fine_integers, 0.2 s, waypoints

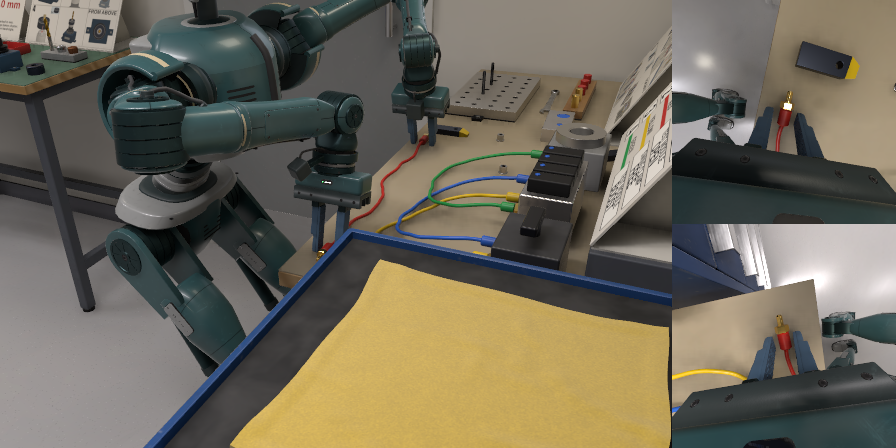R 377 -225 14, 0 -25 -97, -100 -3 1, 26. L 364 257 14, 0 26 -97, 100 3 1, 30. Base. Camera 798 -1014 547, -40 78 -48, 90 44 -4
37738,-22546,1421,21161,-20542,2653,2615,36378,25697,1425,-20523,-21151,-2744,3038,0,0,0

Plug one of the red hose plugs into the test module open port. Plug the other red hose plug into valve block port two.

37657,-22554,1328,21145,-20511,2609,49,36379,25706,1226,-20527,-21154,-2726,42,4,-2,-1
